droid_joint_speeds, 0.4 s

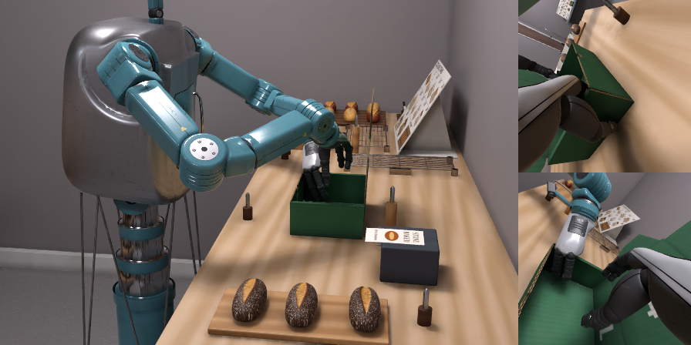R joints 54 34 -48 96 77 -59 -26, 524 -73 113, 9 23 -97, 38 89 25, 74, tips 15 3 125, 21 92 125, 4 92 125. L joints 58 29 -69 97 64 -53 -39, 483 26 22, 31 -2 -95, 3 100 -1, 8, tips 15 -35 124, 22 -59 124, 2 -58 124. Torso joints 317. Base. Camera 589 -1724 593, -15 95 -28, 99 15 0

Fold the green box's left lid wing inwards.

[0.02, 0.34, 0.04, 0.32, -0.24, -0.24, 0.58, 0.28, 0.001, 0.000, -0.001, 0.000, -0.008, 0.001, 0.000, -0.010, 0.000, 0.18, -0.02, 0.08, 0.04, 0.21, -0.26, 0.10, 0.77, -0.001, 0.018, 0.000, -0.003, -0.014, 0.003, 0.003, -0.015, 0.003, 0.000, 0.000, 0.000, 0.000]
